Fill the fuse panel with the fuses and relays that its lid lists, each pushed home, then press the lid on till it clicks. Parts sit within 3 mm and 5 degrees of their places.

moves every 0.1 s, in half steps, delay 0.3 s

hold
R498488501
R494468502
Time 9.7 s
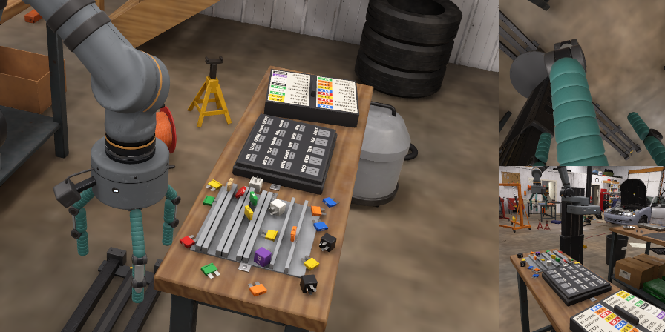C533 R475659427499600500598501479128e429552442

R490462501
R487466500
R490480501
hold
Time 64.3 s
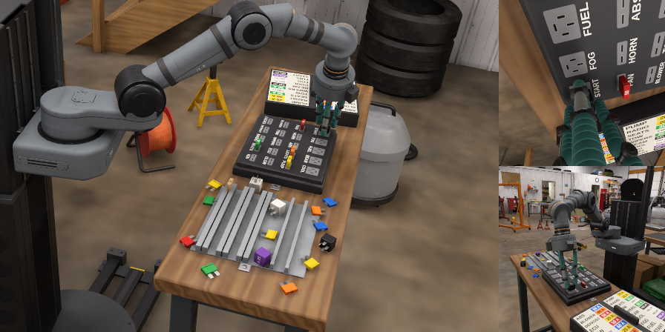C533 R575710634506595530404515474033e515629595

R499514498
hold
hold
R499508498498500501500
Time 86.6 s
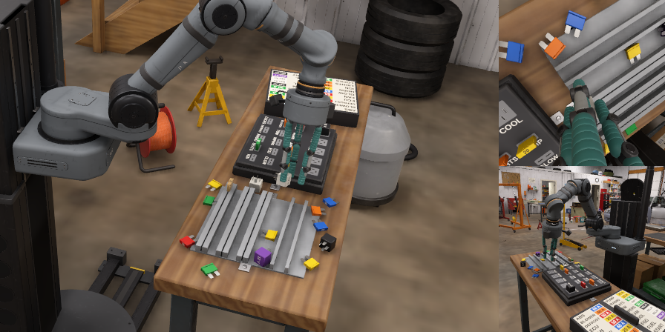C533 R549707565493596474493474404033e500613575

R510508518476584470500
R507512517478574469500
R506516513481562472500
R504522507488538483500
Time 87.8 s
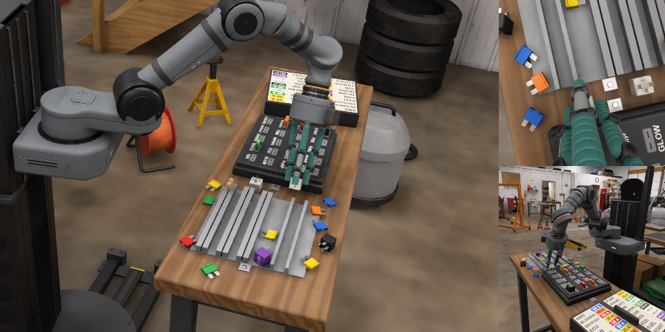C533 R553713572489591459405478476034e509621588

R506494525548500487500
R506480519533500492500
R506464519513500496490
R516462547
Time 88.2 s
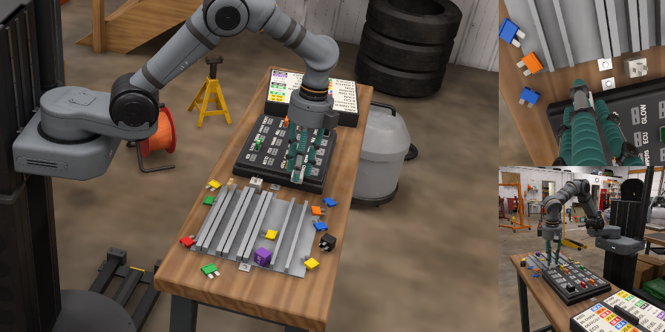C533 R553710576498600497404497471034e501613572

R530470577
R542482598
R545494608
R546500609
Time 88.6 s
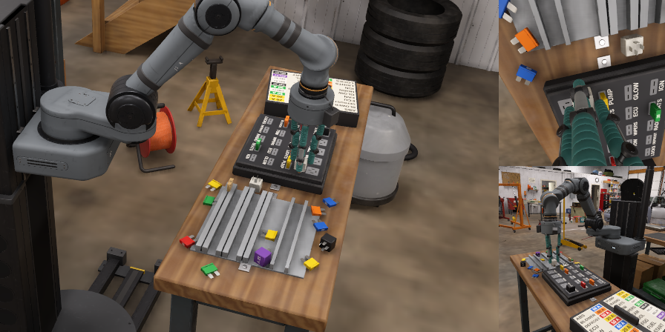C533 R555704582503599511404506471033e498611569

R545504608
R539510595
R532514578
R521516550
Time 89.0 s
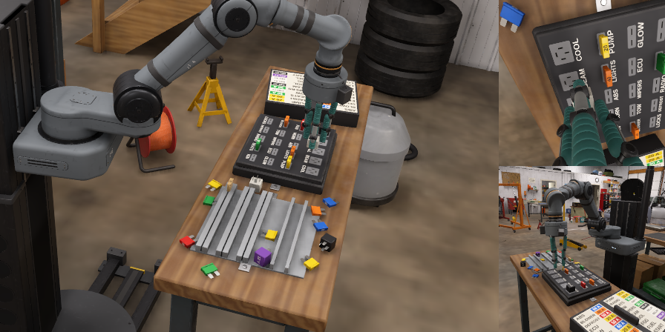C533 R564702602501599510404504471033e507619584

R512516526502500499500
R507508508
hold
hold
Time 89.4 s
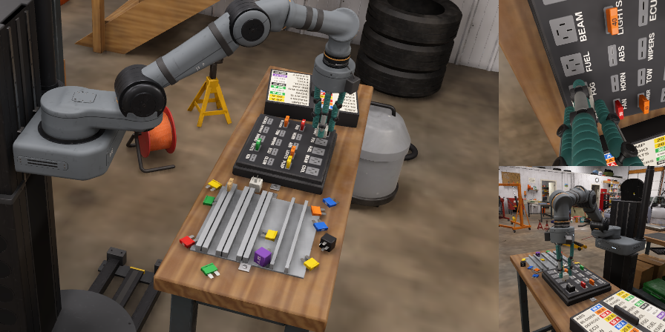C533 R571704621501599510404504471033e514628596

R500500500
hold
R501502502498500499500
R501502502496500499500
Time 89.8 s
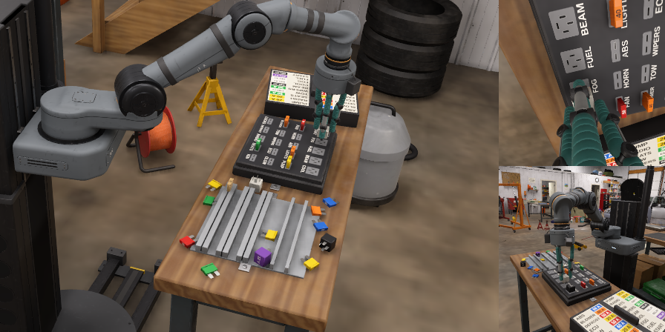C533 R572706623502599511404505472033e515630597

R501502504
R501504502496500501500
R500506500
R500508500
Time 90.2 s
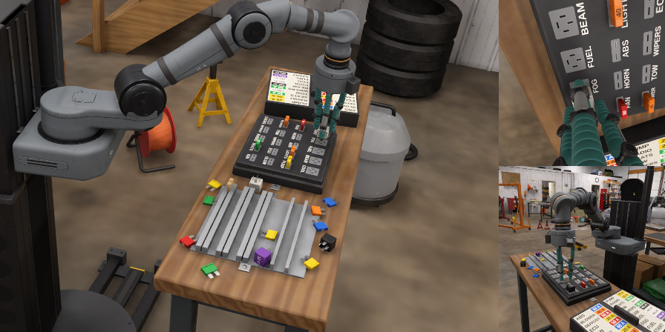C533 R572706623502600509404505472033e515630598

R500510500
R500512500
R500512500
R499510498
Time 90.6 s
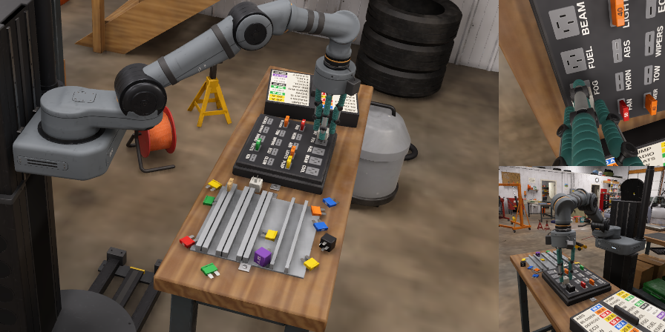C533 R573708623502600508404504471033e515631599

R499512498
R499516496500500500500
R499518496
R498522494
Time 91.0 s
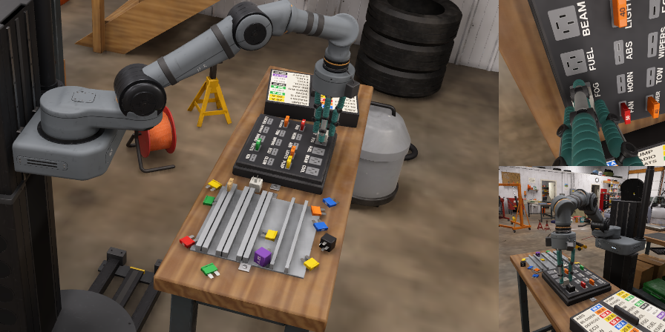C533 R573709623502600508404504471033e515631599

R498526494
R498528494
R498530492
R498532492
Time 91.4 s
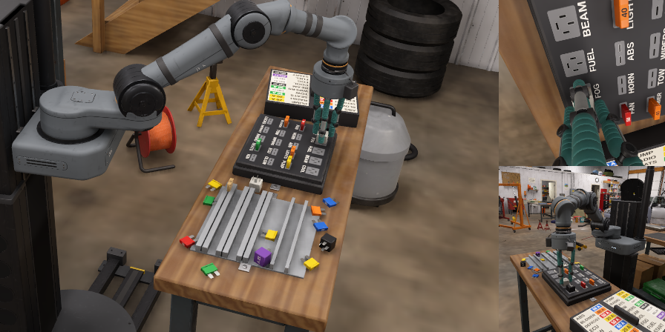C533 R572710623504600509404506471033e515630598

hold
hold
R499512496498500501500
R500502500500500500510
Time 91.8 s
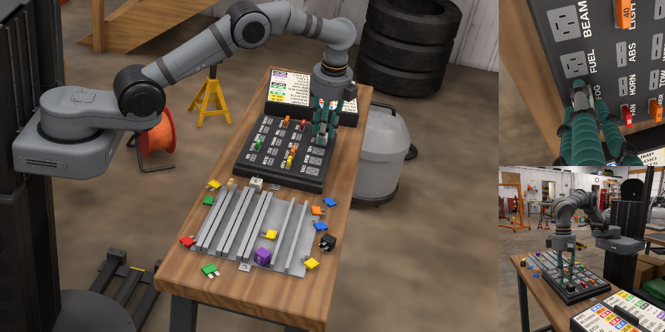C533 R572711623504599510404506471033e515630597

R500500500500500500507
hold
hold
R501496502
